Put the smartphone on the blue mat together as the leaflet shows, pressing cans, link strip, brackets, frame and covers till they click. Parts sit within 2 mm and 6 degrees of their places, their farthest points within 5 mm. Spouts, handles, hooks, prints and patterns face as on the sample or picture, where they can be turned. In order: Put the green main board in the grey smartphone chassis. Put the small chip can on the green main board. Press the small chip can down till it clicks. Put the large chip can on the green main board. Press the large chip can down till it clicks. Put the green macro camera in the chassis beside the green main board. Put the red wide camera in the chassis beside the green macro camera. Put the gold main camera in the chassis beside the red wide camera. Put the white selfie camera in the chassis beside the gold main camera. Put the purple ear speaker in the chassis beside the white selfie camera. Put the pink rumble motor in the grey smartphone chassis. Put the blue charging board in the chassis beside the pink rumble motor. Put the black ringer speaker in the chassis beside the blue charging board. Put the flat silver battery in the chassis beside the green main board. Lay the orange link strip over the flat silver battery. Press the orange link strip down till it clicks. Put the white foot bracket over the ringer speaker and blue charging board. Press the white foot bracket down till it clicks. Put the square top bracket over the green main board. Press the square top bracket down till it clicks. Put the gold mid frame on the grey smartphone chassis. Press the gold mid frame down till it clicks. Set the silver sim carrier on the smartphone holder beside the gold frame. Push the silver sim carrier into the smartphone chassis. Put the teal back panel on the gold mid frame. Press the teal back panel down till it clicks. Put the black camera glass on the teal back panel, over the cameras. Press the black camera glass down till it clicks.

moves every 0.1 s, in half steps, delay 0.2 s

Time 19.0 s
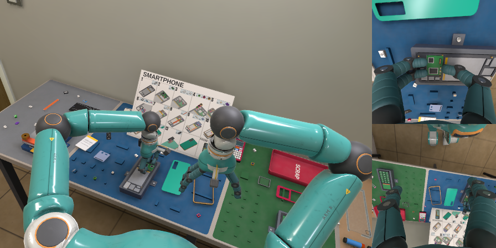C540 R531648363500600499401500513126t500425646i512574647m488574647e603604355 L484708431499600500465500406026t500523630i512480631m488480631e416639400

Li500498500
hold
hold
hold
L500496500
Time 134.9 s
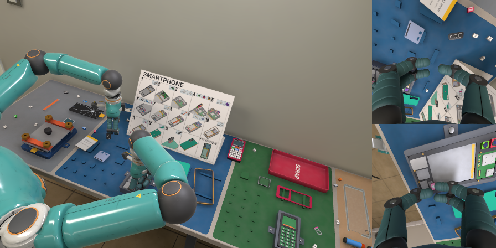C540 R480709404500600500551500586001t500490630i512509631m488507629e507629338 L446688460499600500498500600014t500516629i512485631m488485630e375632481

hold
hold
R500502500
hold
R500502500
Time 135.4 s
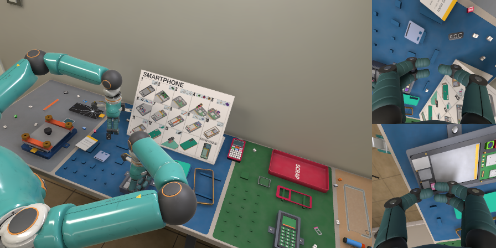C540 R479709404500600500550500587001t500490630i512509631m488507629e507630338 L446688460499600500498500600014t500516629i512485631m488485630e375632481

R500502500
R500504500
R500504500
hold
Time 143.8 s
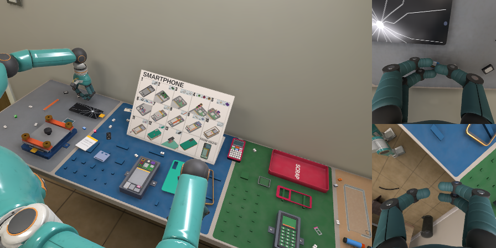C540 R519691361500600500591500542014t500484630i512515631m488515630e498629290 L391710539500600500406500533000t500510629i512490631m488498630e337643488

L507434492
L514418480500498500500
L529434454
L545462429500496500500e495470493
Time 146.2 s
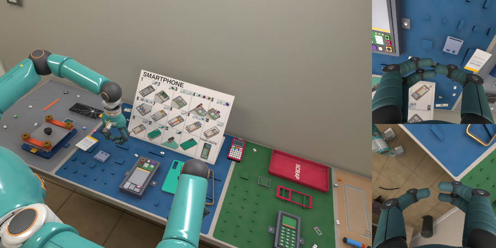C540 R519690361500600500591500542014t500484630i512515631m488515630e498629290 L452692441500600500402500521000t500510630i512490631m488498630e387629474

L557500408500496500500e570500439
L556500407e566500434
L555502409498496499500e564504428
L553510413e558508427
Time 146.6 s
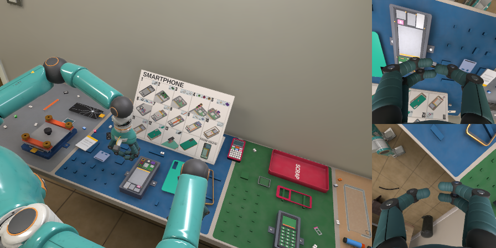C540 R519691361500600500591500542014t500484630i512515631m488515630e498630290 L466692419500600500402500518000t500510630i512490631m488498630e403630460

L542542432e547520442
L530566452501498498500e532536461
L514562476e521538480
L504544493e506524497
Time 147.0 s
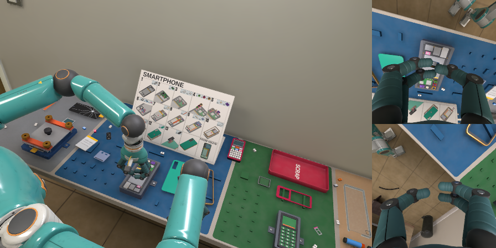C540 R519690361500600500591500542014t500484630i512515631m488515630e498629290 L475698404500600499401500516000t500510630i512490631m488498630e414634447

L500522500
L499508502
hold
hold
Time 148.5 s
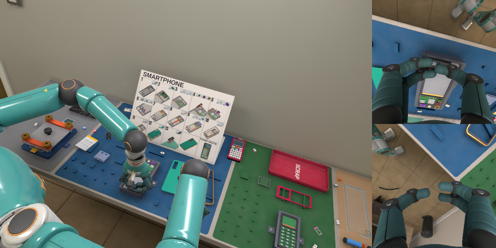C540 R519691361500600500591500542014t500484630i512515631m488515630e498630290 L475707402500600497401500515000t500510630i512490631m488498630e415639447

L500502500
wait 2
Lt500499500i500503499
Lt500499500i500501500
Lt500502500i500498500m500498500
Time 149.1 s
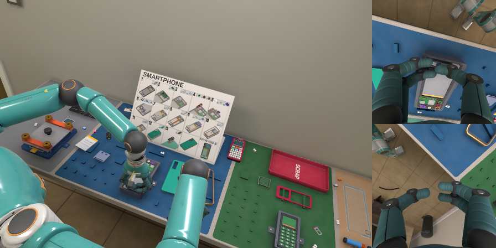C540 R519691361500600500591500542014t500484630i512515631m488515630e498630290 L475708402500600497401500515000t500510630i512490631m488498630e415639447

Lt500503500i500496500m500497500
Lt500505500i500495500m500494500
Lt500505500i500496500m500489501
hold
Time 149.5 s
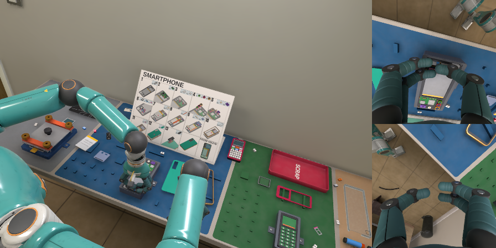C540 R519691361500600500591500542014t500484630i512515631m488515630e498630290 L475708402500600497401500515003t500512630i512488631m488496630e415639447

hold
hold
Lm500497501
hold
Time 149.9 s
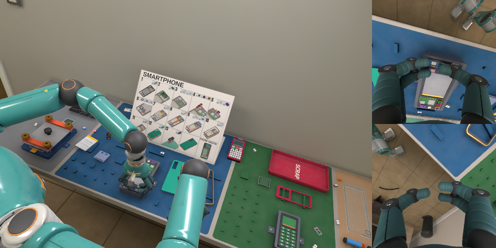C540 R519691361500600500591500542014t500484630i512515631m488515630e498630290 L475708402500600497401500515014t500516630i512485631m488486630e415639447

L500496500
L500490500
L500484500m500499500
L500486500m500500499
Lm500501500
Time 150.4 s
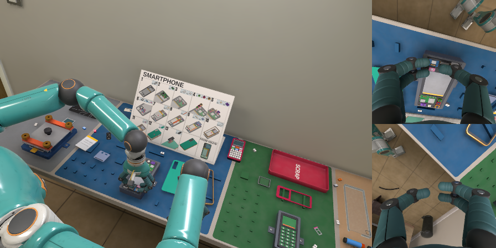C540 R519691361500600500591500542014t500484630i512515631m488515630e498630290 L475706402500600497401500515015t500517630i512485631m488484631e415638447

hold
hold
L500484500t500504500i500496500m500496500
L498464503500498500500
L485446522500496500500
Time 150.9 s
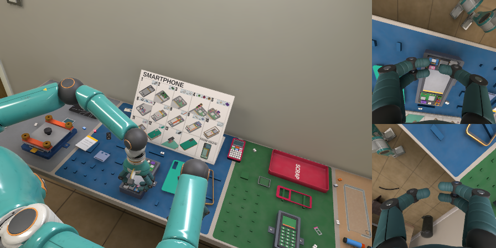C540 R519691361500600500591500542014t500484630i512515631m488515630e498630290 L475704402500600497401500515015t500517630i512485631m488485631e415637447

L468442544500494500500m500498500e464462542
L453460565500490500500e446466561
L441484579500488500500e438482573
L435500585499488502500e431496576
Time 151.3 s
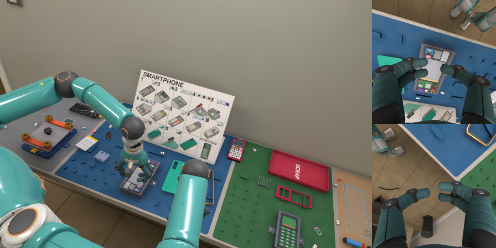C540 R519690361500600500591500542014t500484630i512515631m488515630e498629290 L469692411501600497401501511022t500520630i512481631m488481631e407629455

L437498586499488502500e426492568
L437498586502488501500
L435502585502488501500
L436502583502488501500
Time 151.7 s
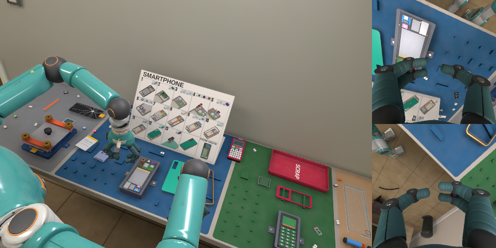C540 R519690361500600500591500543014t500484630i512515631m488515630e498630290 L456692427501600497400501502023t500521630i512481631m488481631e391628471

L435502585501488503500
L436500583501488503500e414498538
L436500583502488501500e416496530
L438498584502488501500e414496525
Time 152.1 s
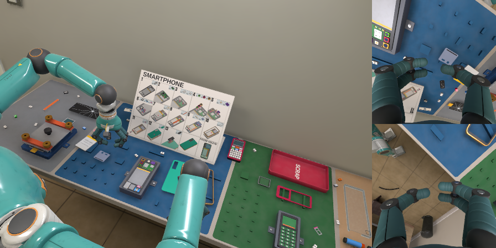C540 R519691361500600500591500542014t500484630i512515631m488515630e498630290 L440693448501600498400500492023t500521630i512481631m488481631e372629481

L437500586499488502500
L435502585499488502500
L435500585502488501500
L436500583502488501500
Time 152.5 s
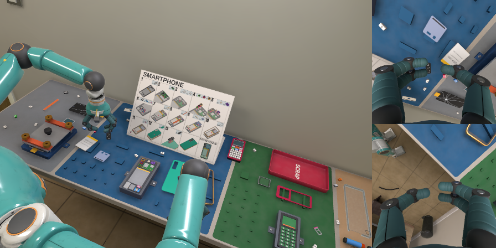C540 R519691361500600500591500542014t500484630i512515631m488515630e498629290 L426692467501600497402500483023t500521630i512481631m488481631e353629485

L436500583502488501500
L435500585502488501500e433502496
L436500583502488501500e444498493
L438500584501488503500e447502492
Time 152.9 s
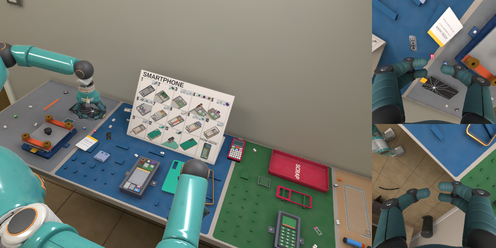C540 R519691361500600500591500542014t500484630i512515631m488515630e498629290 L413693483501600498403500475023t500521630i512481631m488481631e336631486

L435500585501488503500e454502492
L436502583500488500500
L436500583500488500500
L435500585502488501500
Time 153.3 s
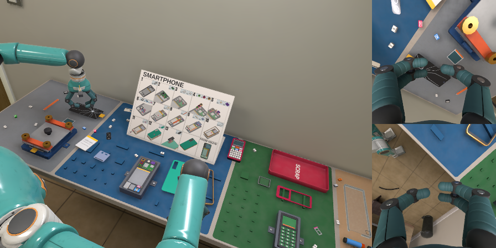C540 R519690361500600500591500542014t500484630i512515631m488515630e498629290 L399693502500600499406500466023t500521630i512481631m488481631e325631484

L438500584502488501500
L438500584502488501500
L436500583502488501500
L435500585502488501500e500500500
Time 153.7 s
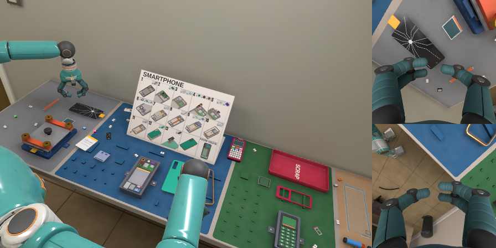C540 R519691361500600500591500542014t500484630i512515631m488515630e498629290 L385693521501600499409500457023t500521630i512481631m488481631e320633483

L435500585502488501500
L439502582502488501500
L438512580502486501500
L451536564502490501500
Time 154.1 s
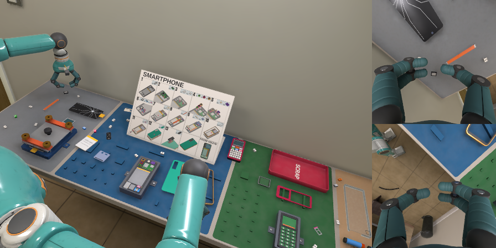C540 R519691361500600500591500542014t500484630i512515631m488515630e498629290 L369693542500600499414500448023t500521630i512481631m488481631e322634483

L464560546502494501500
L482560524
L495544509
L500522500
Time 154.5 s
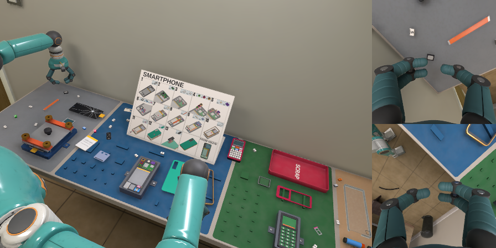C540 R519691361500600500591500542014t500484630i512515631m488515630e498629290 L361702552500600500417500444023t500521630i512481631m488481631e327640486

L501508498
hold
hold
L503512506500496500500
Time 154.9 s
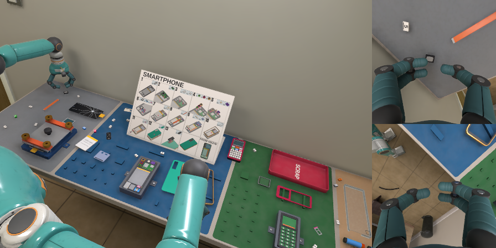C540 R519691361500600500591500542014t500484630i512515631m488515630e498629290 L361706552500600500417500444023t500521630i512481631m488481631e326641486

L505526512500494500500
L505540515500494500500
L504544514500494500500
L503534506
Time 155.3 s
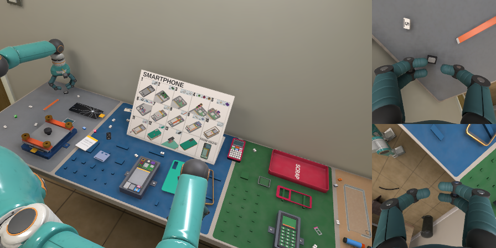C540 R519691361500600500591500542014t500484630i512515631m488515630e498629290 L361711555500600500419500441023t500521630i512481631m488481631e330644487

L501520503
L500508500
hold
hold
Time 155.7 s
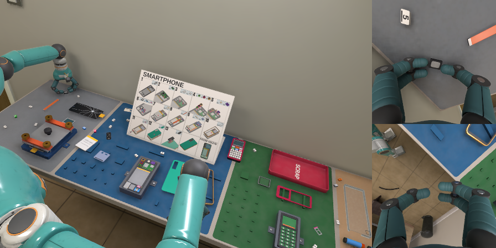C540 R519691361500600500591500542014t500484630i512515631m488515630e498629290 L362716556500600500420501439022t500520630i512481630m488481630e332647488

L498500499t500495500i500504501m500504501e503492502
L497496498t500494500
L497496498i500505500m500505500
Lt500501500m500506500
L500498500i500501499m500506499
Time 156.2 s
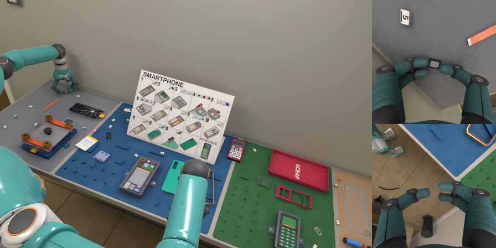C540 R519691361500600500591500543014t500484630i512515631m488515630e498629290 L362716555500600500420500440016t500517630i512483631m488484631e332646488

Lm500505500
Lm500505499
Lm500505500
Lm500505500
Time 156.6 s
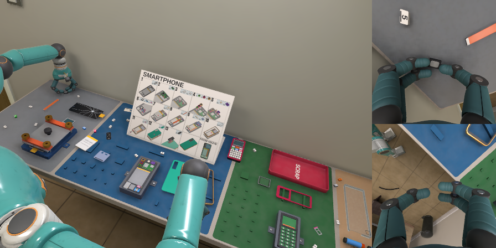C540 R519691361500600500591500542014t500484630i512515631m488515630e498629290 L361715555500600500420500440013t500518630i512484631m488491631e332646488

Lt500497499i500502500m500500499
Lt500495498i500504499m500501499
Lt500499500i500501500m500500501
Lt500497499i500502499m500502500
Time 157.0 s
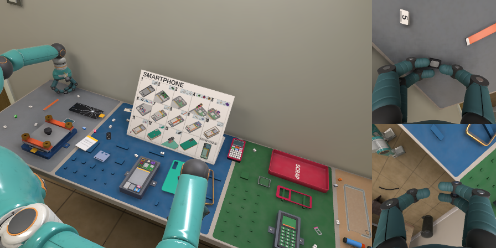C540 R519691361500600500591500542014t500484630i512515631m488515630e498629290 L361715555500600500420500440011t500517630i512484631m488494630e332646488

Lt500496498i500504498m500503499
L500496500
L500492500t500496498m500502499
L500488500i500505498
